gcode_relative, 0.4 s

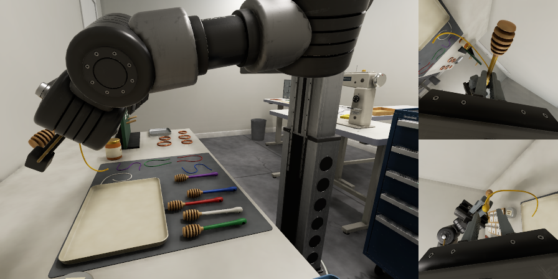R 630 226 269, 57 75 -33, 19 -52 -84, 37. L 668 257 264, 26 -96 -14, 53 2 84, 9. Base. Camera 551 745 332, -28 -92 -28, -96 29 -1

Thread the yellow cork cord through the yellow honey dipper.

T1 G91 G1 X0.3 Y0.3 Z-0.5 A0.0 B0.0 C0.0 S0.0
T2 G91 G1 X0.0 Y0.0 Z0.0 A0.0 B0.0 C0.0 S0.0
